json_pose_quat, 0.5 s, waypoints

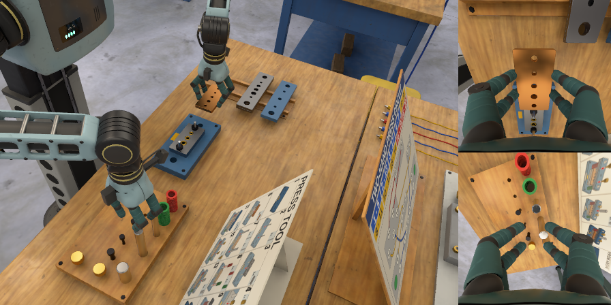R 488 -324 151, 0 1 -100, 96 -26 0, 30, tips 19 -23 131, 19 23 131, -19 23 131, -19 -22 131. L 420 152 84, 0 1 -100, 100 0 0, 49, tips 19 32 130, 19 -33 131, -19 -33 131, -19 32 131. Camera 791 -629 803, -24 62 -74, 90 43 7
{"right": {"position": [0.488, -0.324, 0.151], "rotation": [0.004, -0.795, -0.607, -0.002], "gripper": 0.030, "thumb": [0.019, -0.023, 0.131], "index": [0.019, 0.023, 0.131], "middle": [-0.019, 0.023, 0.131], "ring": [-0.019, -0.022, 0.131]}, "left": {"position": [0.420, 0.152, 0.084], "rotation": [0.004, -0.705, -0.709, -0.002], "gripper": 0.049, "thumb": [0.019, 0.032, 0.130], "index": [0.019, -0.033, 0.131], "middle": [-0.019, -0.033, 0.131], "ring": [-0.019, 0.032, 0.131]}}

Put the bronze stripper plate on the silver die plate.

{"right": {"position": [0.498, -0.362, 0.147], "rotation": [0.000, -0.789, -0.614, -0.002], "gripper": 0.031, "middle": [-0.019, 0.022, 0.131]}, "left": {"position": [0.419, 0.028, 0.093], "rotation": [0.001, -0.706, -0.709, 0.000], "gripper": 0.034, "thumb": [0.019, 0.002, 0.120], "index": [0.019, 0.011, 0.112], "middle": [-0.019, 0.012, 0.111], "ring": [-0.019, -0.012, 0.111]}}
